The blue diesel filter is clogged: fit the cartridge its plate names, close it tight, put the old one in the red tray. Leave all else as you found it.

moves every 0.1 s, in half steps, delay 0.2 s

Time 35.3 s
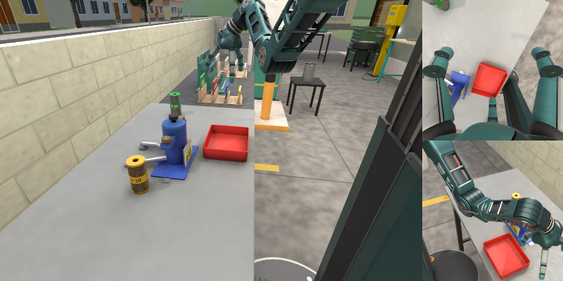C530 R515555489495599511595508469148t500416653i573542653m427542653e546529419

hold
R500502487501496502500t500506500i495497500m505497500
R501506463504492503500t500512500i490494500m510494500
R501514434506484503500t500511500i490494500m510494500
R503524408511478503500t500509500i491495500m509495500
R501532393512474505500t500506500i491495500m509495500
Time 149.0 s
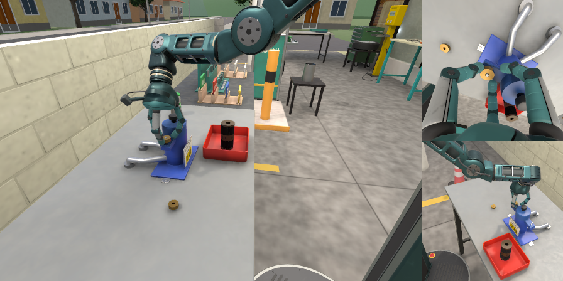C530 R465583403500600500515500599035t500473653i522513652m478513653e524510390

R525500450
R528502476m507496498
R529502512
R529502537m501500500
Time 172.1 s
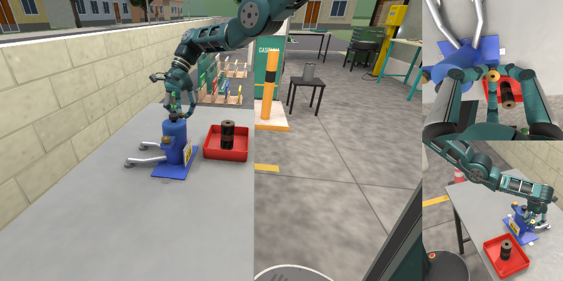C530 R473581440500600500570500571021t500482652i516509652m482510652e530504407

R500506500500564500500i488497495
R500504500500570500500t500505498i492498497m509495496
R500504500500544500500t500501499i498500499m502499499
Rt500499500i501500500m499500500
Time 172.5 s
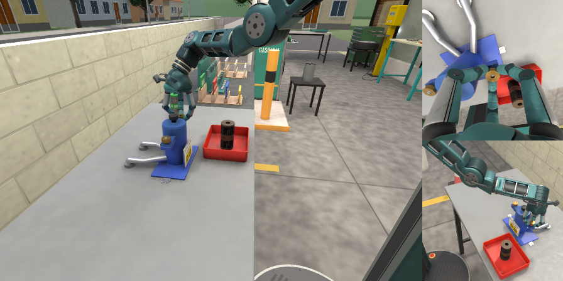C530 R474583440500600500588500548022t500482652i516509652m482510652e533509404

R500504500500504500500t500499500i501501500m499501500
Rt500498500i502501500m499501500
Rt500497500i502501500m498501500
Rt500496500i503502500m497502500
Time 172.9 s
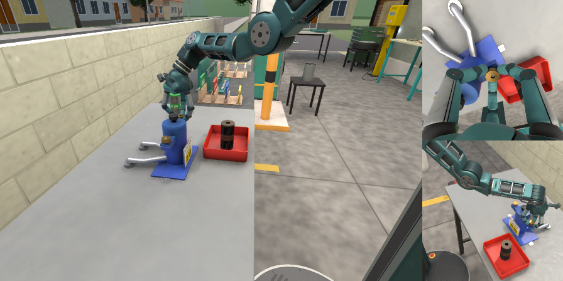C530 R473583440500600500593500536025t500480652i517510652m480511652e536513401

Ri503502500
Rt500498500i504502500m499501500
Rt500498500
R504498495
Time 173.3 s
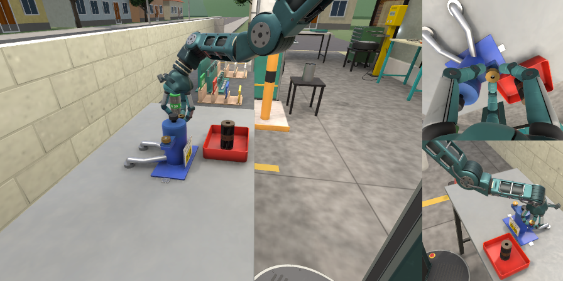C530 R474583440500600500593500536032t500476652i520512652m478513652e536513401

R525496482
R534494479
R522496504
R497498533
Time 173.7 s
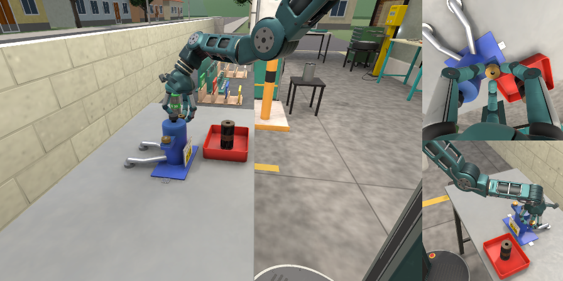C530 R476583438500600500593500536035t500474652i522513652m477513652e538516399

R484500550
R475500547t500505499
R472502515t500507499
R469500480t500503500
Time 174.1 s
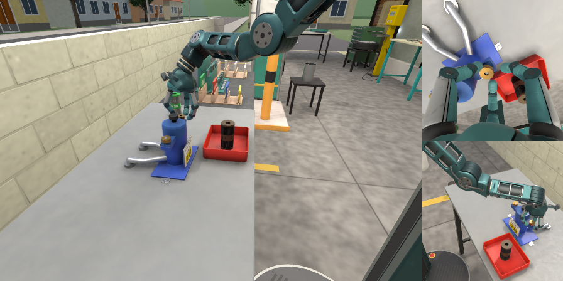C530 R476582443500600500593500536038t500471653i522513652m477513652e538514401

R469498460t500500501
R474498455t500499500m505497499
R501500468t500499500m506496499
R532502483
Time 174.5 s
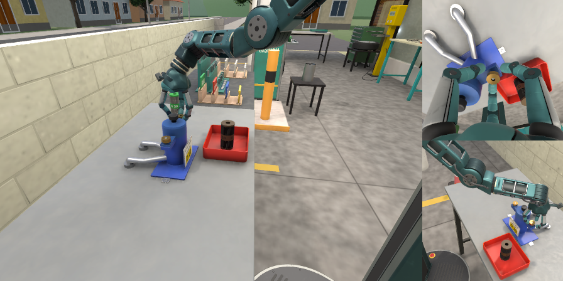C530 R471582440500600500593500536037t500475653i522513652m474515653e534510402

R551502493m501500500
R552502499i496498499
R527502517i495497499
R497500536
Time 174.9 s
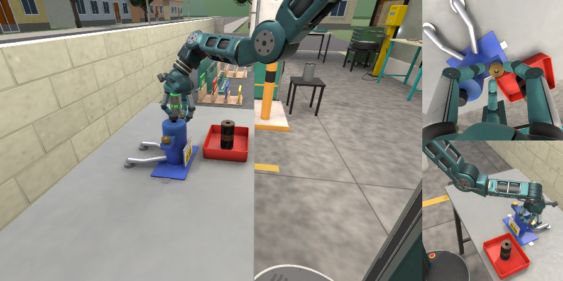C530 R476582437500600500593500536036t500474653i525514653m479512652e539517397

R478500548i499500500
R475502547
R475502520t500506498
R474500485
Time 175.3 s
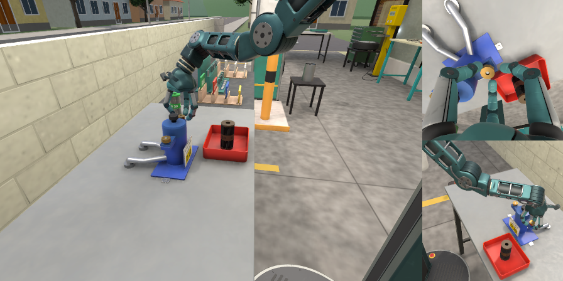C530 R475582442500600500593500536036t500471653i522512652m478513652e538514401

R469496460t500501500
R473498451t500499500
R497500465m506497498
R529502482
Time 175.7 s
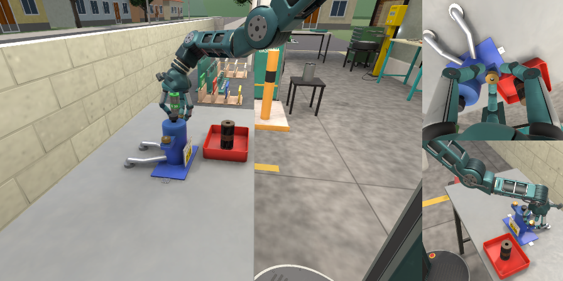C530 R471582440500600499593500536037t500475652i522513652m474515654e534510403

R551502493m501500500
R552502499
R529502516i495497498
R498498535i498499499
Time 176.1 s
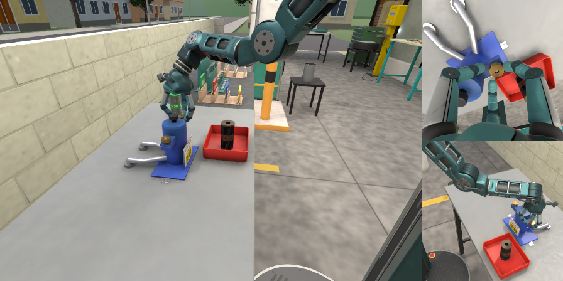C530 R476583437500600500593500536037t500474652i525514653m478513652e539517397

R480500547t500502500
R473502546t500505499
R474502519t500507499
R472500486t500503499
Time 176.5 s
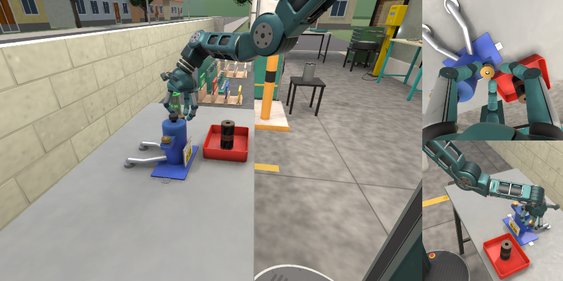C530 R475582442500600500593500536037t500471653i522513652m478513653e538514401

R470496462t500501500
R474496455t500499500
R499500464m506496498
R529504482m503498499
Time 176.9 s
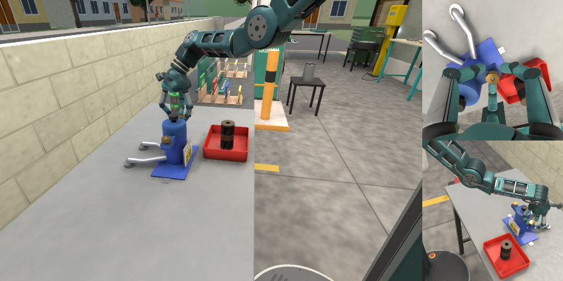C530 R471582440500600499593500536037t500475652i522513652m474515654e534510403

R551504493m501500500
R554502498
R529502516i495497499
R498498538i498499500
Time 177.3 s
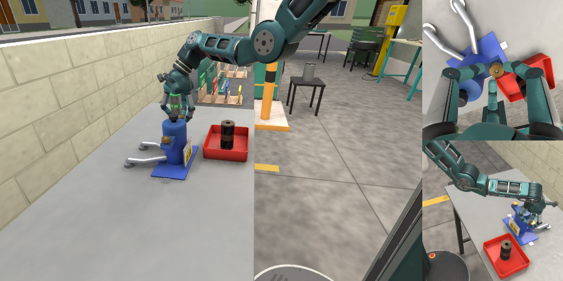C530 R476583437500600500593500536037t500474652i525514653m478513652e539517397

R478500548
R477502551
R490502537t500507498
Rt500503499
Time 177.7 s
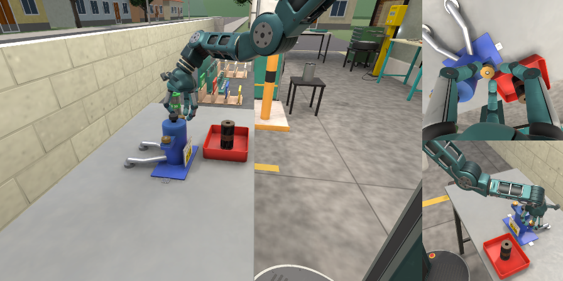C530 R475582442500600500593500536037t500471653i522513652m478513653e538514401

R504496498t500501500
Rt500499500
hold
hold
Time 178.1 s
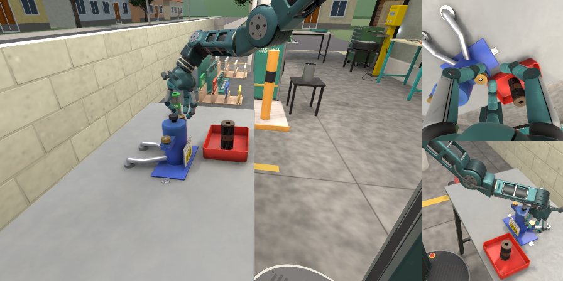C530 R475582446500600500593500536034t500475652i522513652m478513653e535510405

hold
R500502504
R502502504
R500500500
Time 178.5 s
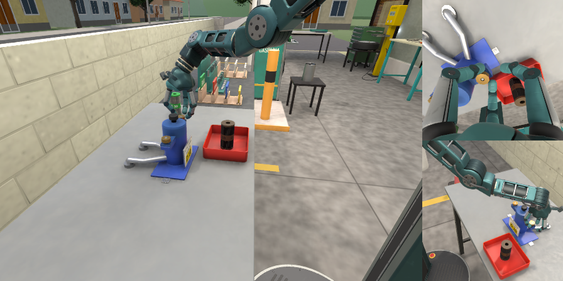C530 R475583445500600500593500536034t500474652i522513652m478513653e535510405

hold
hold
R484502488
R472502474
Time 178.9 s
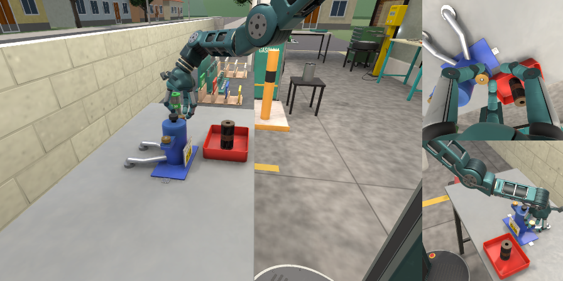C530 R475583446500600500593500536034t500474652i522513652m478513653e535509405

R467502461
R470500457
R494502467m507496498
R525502480m506497498
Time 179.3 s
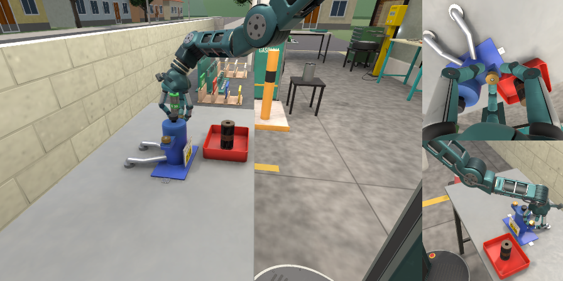C530 R471583440500600500593500536038t500474652i522513652m473516654e533509403

R547502491m501499499
R554502496
R534502513
R505500534
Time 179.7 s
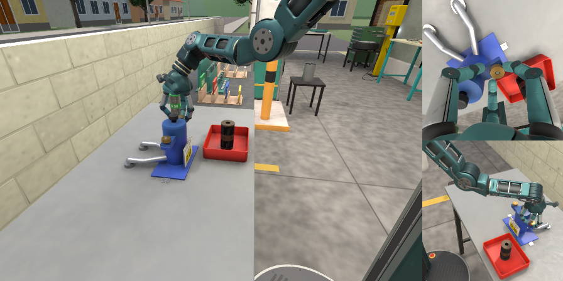C530 R475583437500600500593500536036t500474652i525515654m479512652e538516398

R481500549t500501500
R475502550
R475502525t500507499
R472500490
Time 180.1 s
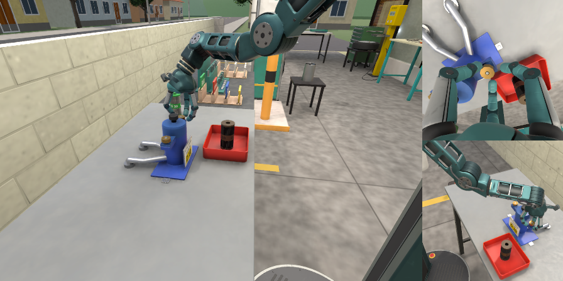C530 R476583442500600500593500536037t500471653i522513653m478513652e538514401

R470496462t500501500
R469496451t500499500m503498500
R491500462m507496499
R524504480m506497499
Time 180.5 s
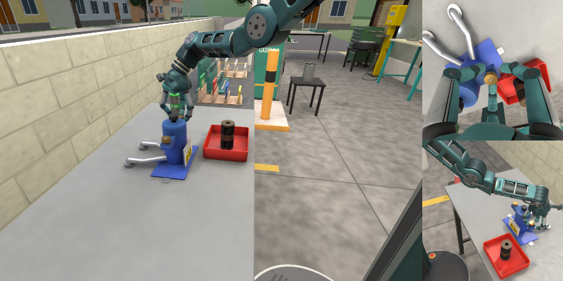C530 R471583441500600499593500536038t500475653i522513653m473516654e533509403

R546504493m501499500
R555502497i498499499
R536502512i496498499m499501500
R504498532
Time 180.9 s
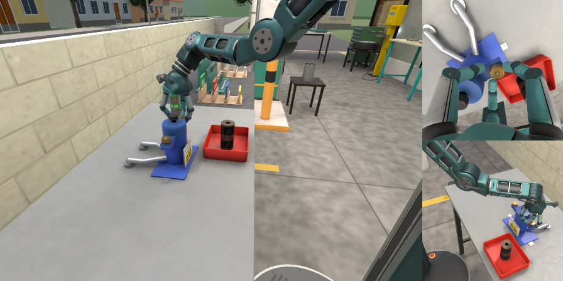C530 R475583437500600500593500536036t500474653i525514653m479512653e538516398

R480500547i499500500
R475502550
R475502525t500507498
R472498490t500503499
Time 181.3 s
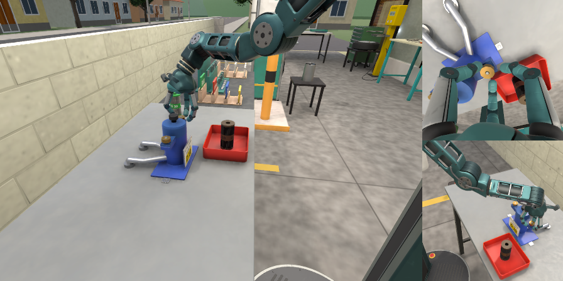C530 R476583442500600500593500536037t500471654i522513652m478513653e538514401

R468496462t500501500
R469496451t500499500
R492500464m507496498
R524504480m506497498
